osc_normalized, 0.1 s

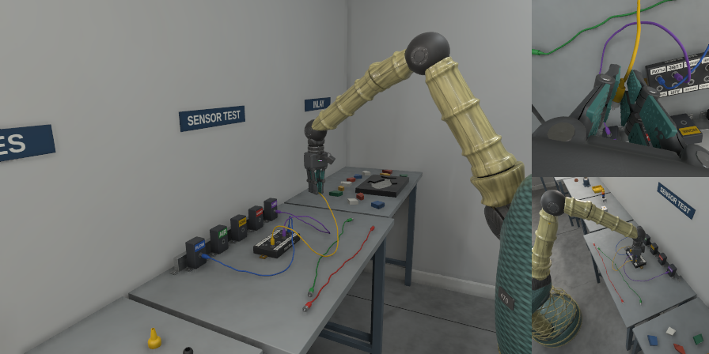R 606 -614 203, 0 -1 -100, 83 56 0, 13. Base. Camera 666 799 590, 9 -97 -23, -100 -9 -4

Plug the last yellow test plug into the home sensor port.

[0.144, 0.051, -0.001, -0.002, -0.003, 0.080, 1.00, 0.000, 0.000, 0.000]
